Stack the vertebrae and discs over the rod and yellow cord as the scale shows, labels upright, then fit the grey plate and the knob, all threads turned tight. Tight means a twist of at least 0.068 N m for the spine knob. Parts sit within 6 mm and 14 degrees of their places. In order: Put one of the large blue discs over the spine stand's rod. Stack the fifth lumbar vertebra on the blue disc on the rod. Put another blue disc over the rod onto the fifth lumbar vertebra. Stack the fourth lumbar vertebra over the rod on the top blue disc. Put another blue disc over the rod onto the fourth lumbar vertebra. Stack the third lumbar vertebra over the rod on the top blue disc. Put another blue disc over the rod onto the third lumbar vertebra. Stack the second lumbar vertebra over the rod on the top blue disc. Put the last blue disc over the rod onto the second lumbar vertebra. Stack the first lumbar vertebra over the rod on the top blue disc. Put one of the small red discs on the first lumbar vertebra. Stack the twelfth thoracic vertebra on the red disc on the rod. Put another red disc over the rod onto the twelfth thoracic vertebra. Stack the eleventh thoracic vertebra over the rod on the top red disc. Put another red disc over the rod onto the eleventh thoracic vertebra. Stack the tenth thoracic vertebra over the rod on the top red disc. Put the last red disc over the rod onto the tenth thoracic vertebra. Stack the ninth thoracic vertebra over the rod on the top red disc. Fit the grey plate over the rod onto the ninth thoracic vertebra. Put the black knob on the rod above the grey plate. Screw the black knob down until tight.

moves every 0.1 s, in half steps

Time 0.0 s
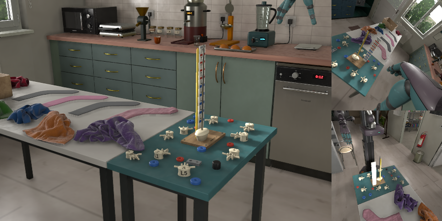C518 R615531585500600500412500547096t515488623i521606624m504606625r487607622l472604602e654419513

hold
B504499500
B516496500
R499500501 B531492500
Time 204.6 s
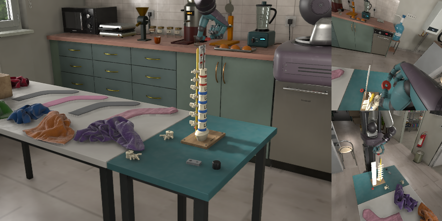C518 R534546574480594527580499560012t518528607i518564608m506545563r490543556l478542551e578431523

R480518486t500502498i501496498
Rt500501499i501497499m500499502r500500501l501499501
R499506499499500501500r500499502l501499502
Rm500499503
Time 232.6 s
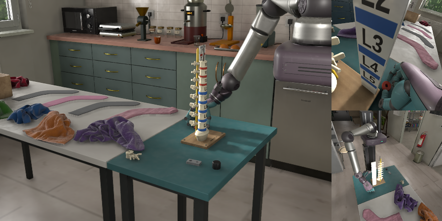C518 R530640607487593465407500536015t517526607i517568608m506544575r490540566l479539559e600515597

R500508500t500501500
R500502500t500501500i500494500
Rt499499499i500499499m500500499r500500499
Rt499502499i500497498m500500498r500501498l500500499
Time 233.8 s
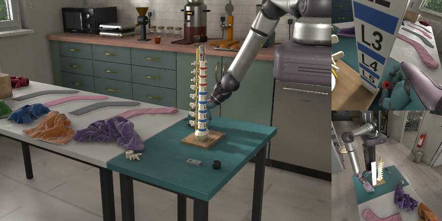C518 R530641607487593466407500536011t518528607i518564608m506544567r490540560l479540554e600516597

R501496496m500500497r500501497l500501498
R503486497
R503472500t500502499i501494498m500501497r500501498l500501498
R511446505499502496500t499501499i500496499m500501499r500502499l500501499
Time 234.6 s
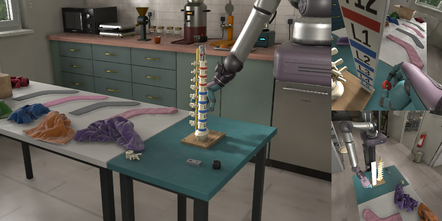C518 R536620609491593464410508544012t517528607i518564608m506544565r490542558l478541553e600496596

R548366502493536482500t500502498l501500500
R542366497491544483500t500503498i501494497m500500499r500500499l500501499
R538368490491548486500t500504498m500500498r499501498e485352427
R532368481491554489500i501493497l500501498
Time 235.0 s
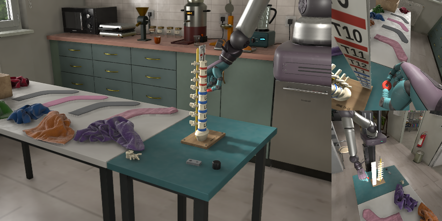C518 R543598609490592462425518564011t517528607i518564608m506545564r490542557l478541552e600472587

R525370474493556490500t500505498r500501498
R521374467496560493500
R514378460496562496500m500501499
R508384455499564499500
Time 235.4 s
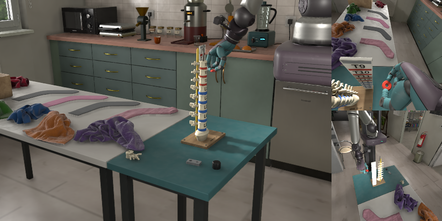C518 R545578604481591464452523585012t517528607i518564608m506545563r490543556l478542551e599450571

R501390450500562500500
R498402451503558500500
R495418451504552501500e460432369
R494434458504544501500e454450378
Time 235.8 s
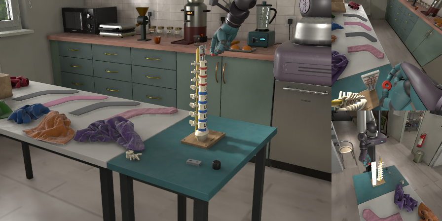C518 R544562596470592474482521596012t517528607i518564608m506545563r490543556l478542551e596435550

R492448465504536501500e450464390
R492460470504528501500t500504498e448476402
R494468475506522500500t500502498i501495498e445484410
R494474477503520500500t500501498i501496498m500499502r500500501l500500501e446492417
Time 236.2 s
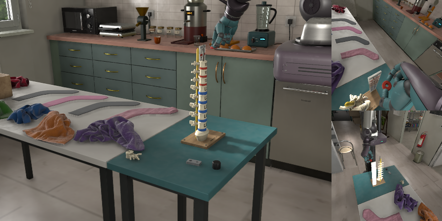C518 R543555592466592482498518598012t517528607i518564608m506545563r490543556l478542551e588430533

R493476479503518500500m500499503r500499502l500499502e451496422
R494478480503516500500t500501499e455500426
R493480482504516501500m500500502r500499502l501499502e458504426
R493482482506516500500e458508426
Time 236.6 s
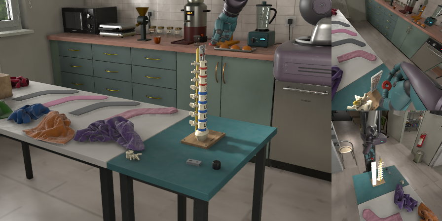C518 R542552589464593487507517598012t517528606i518564608m506545566r490542559l478541553e580430520

R493482482506514500500
R493482479504514499500
R493480479506516500500
R490478476506518500500
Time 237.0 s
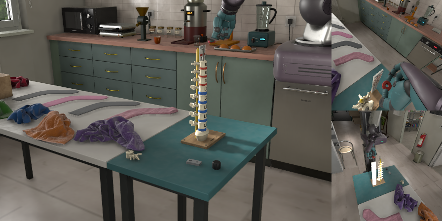C518 R540550586464593491514515598012t517528606i518564608m506545566r490542559l479541554e573432507

R487476473507520501500
R485476469508522500500
R482476463510524498500
R478480459513524498500
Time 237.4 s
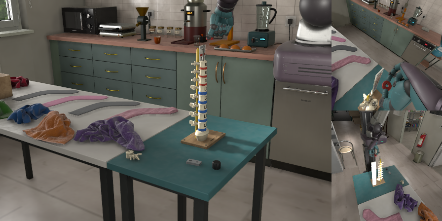C518 R538546581464593501528510595012t517528606i518564608m506545566r490542559l479541554e563441487

R474484455513526498500
R474492455514524500500
R478504459513520498500
R483514469510514498500
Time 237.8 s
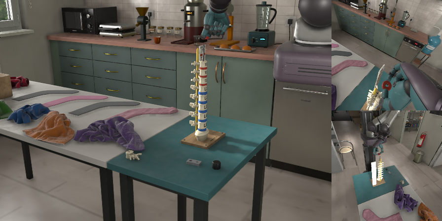C518 R533545574466593513540502591012t517528606i518564608m506545566r490542559l479541554e555461463

R490520482m500499501
R496518490503504500500
hold
hold
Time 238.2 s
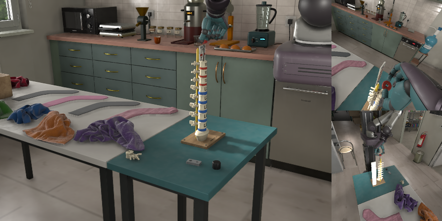C518 R532548572467593516543500590011t517528606i518564608m506544567r490542559l479541554e553468457

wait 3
R503500503
R504500504
hold
R504500504
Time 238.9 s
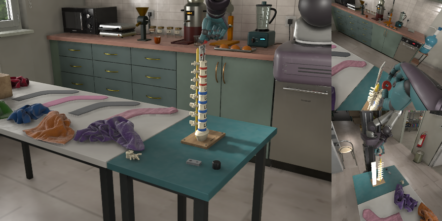C518 R532548573467593516543500590011t517528606i518564608m506544567r490542559l479541554e553468457

hold
hold
hold
R501500499
R500502497
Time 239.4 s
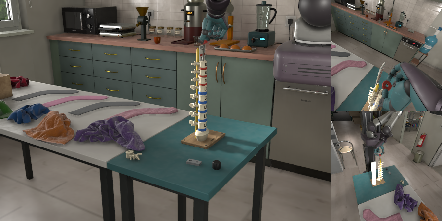C518 R532548573467593516543500590011t517528606i518564608m506544567r490542559l479541554e553468458

R500506497
R500512500
R501516501
R503520503
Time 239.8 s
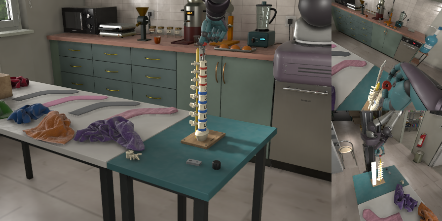C518 R532550572467593516543500590011t517528606i518564608m506544567r490542559l479541554e552469458

R504532501
R503546500
R503552500
R501548501
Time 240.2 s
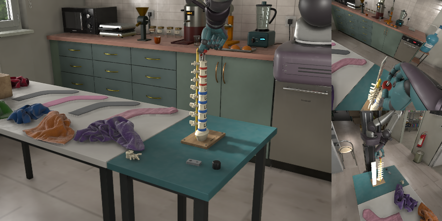C518 R532557573467593516543500590011t517528606i518564608m506544567r490542559l479541554e550468461

R503538500
R503528500
R503520500
R501512501
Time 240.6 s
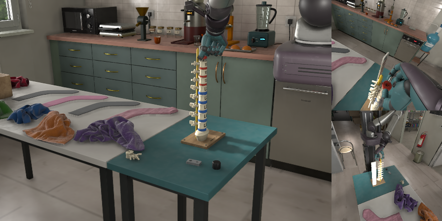C518 R532562572467593516543500590011t517528606i518564608m506544567r490542559l479541554e547468464

R501508501
R501506501
hold
hold
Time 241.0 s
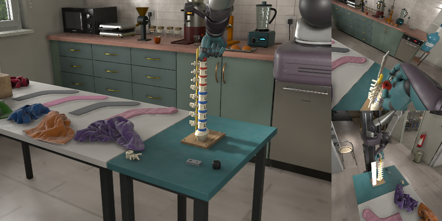C518 R532563573467593516543500590011t517528606i518564608m506544567r490542559l479541554e547468465

hold
Ri500497499
Rt500501500i500499500
R503498500t500499500i500501500
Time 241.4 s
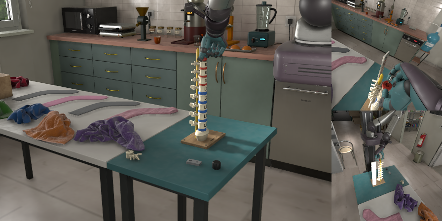C518 R532563573467593516543500590011t517528606i517565608m506544567r490542559l479541554e547468465

Rt500496500i500503500
R504498501t500494501i500505499
Rt499493500i499508499m500500503r500500502l500500502
Rt499496500i499506500m500500505
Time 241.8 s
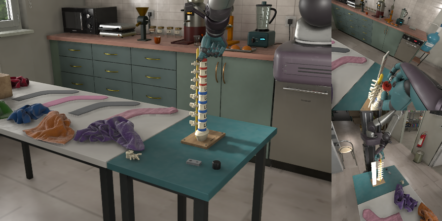C518 R532563572467593516543500590021t517521607i517572608m506543568r490542560l479540554e547468465

Ri499503500m500500506
Rr500500502l500500502
hold
Rm500500501r500500502
R510498496499502501500r499500502l500500502
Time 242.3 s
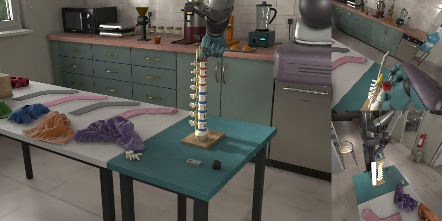C518 R532563573467593516543500590023t516521606i516573608m506543573r490542563l478540557e547468465

R515500487496506501500
R522506466486516503500r500500502
R522512446476524505500l500499501
R513524429465524508500r500499501e518514467
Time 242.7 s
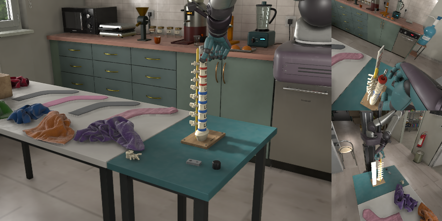C518 R535564566466594511551508586023t516521606i516573608m506543574r490542565l478540559e549470460

R499536421458518509500r500499501e514484497
R480548423455500509500l501499501e506450540
R465556427456480508500e498430574
R451560439462460505500e487428599
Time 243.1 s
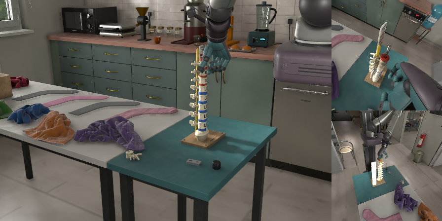C518 R531572553462592488549531581023t516521606i516573608m506543574r490541566l479539560e550465464

R443558450469444503500e478442609
R439554463477434500500
R437552470483428497500
R436552477489422497500e459504580
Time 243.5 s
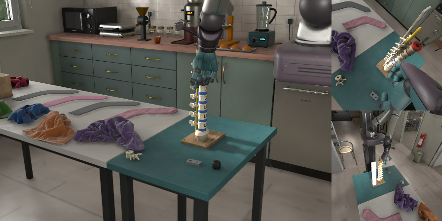C518 R521581545472589463518542589023t516521606i516573608m506543574r490541566l479539560e545458480

R436552483493420496500e456520569
R436552485497418497500e456530557
R438550490501416499500e457536547
R436550491504416499500
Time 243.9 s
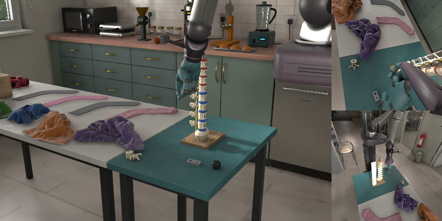C518 R511590542494588454477544587023t516521606i516573608m506543574r490541566l479539560e538462491

R436550494507416501500
R436550494509416503500
R436548497509416506500e464550532
R438548498509416508500e465552530
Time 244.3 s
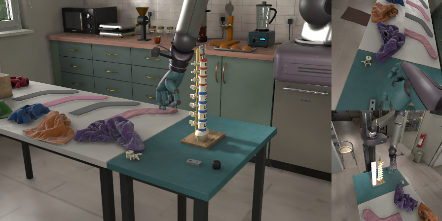C518 R501599542514590459438540568023t516521606i516573608m506543574r490541566l479539560e532469496

R438548498509418511500e466556529
R438550498509418514500e468558533
R438550498507418515500e469560534
R439552500505418518500e470564540
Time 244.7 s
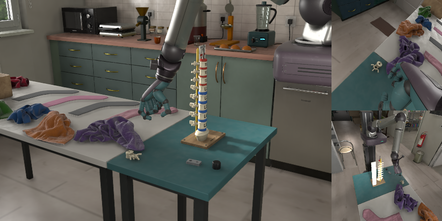C518 R490607542524593473412532534023t516521606i516573608m506543574r490541566l479539560e526478501

R439552500502418521500e471570544
R438556501502418524500
R436558500498418525500
R438560498495420528500
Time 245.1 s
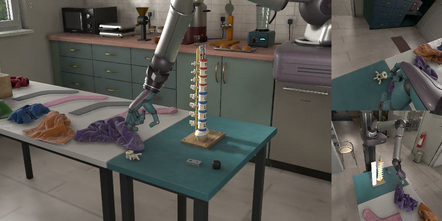C518 R479617542522596483403520489023t516521606i516573608m506543574r490541566l479539560e522490509

R441562498491424527500
R446564498489432526500
R453562499488442524500e495608562
R467552499489458517500e501588548
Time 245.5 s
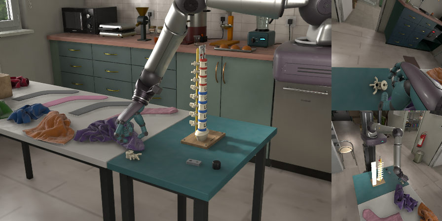C518 R470627542514598485412505452023t516521606i516573608m506543574r490541566l479539560e520506521

R482538499492474511500
R493520499
hold
hold
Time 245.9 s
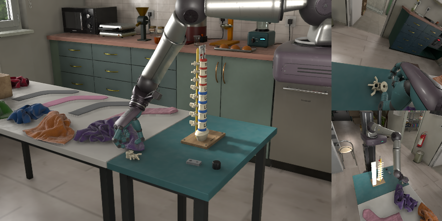C518 R468631541513598483416501445023t516521606i516573608m506543574r490541566l479539560e520514525

R503500500
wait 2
R501510499
R500522497
R499532496
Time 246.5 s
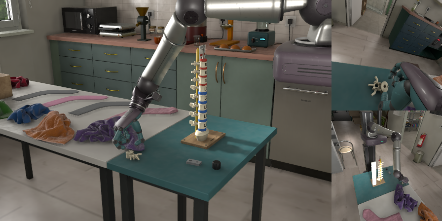C518 R468632541512598483416501445023t516521606i516573608m506543574r490541566l479539560e520516525

R499536499t501505500i501495500
R499530499
R501522501i501495500
R501512501t500502500i500495500
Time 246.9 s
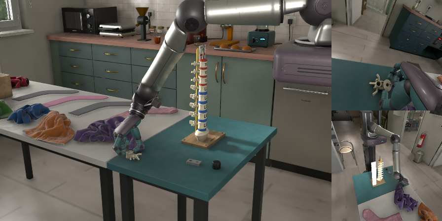C518 R467638541513598483416501445017t517524607i517569608m506543574r490541566l479539560e521520526

R503506500i500495500
Rt500497500i500499500
Rt500501499i500498499m500500499r500500499l500501499
R503500500500498500500t500505498i501495497m500500497r500500497l500500497
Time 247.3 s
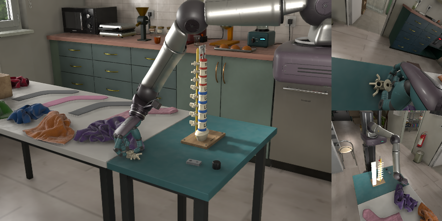C518 R467639541512598483416501446016t517524606i517566608m506543574r490541566l479539560e521521527

Rt500508498i501494497l501500497
Rm500500497r500500497l501500497
Rt501508497i502491497m500500497r500500497l501501497
Rm500500497
